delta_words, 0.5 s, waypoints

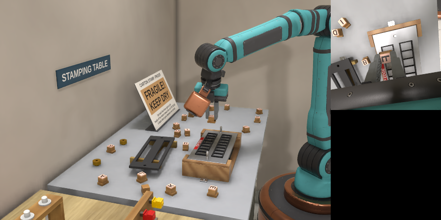R 165 392 1213, 7 97 23, 95 0 -32, 20. Camera 527, 0 29 96, 100 1 0

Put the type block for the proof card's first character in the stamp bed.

R right 3 down 15 away 2 tipaway 0 close 6
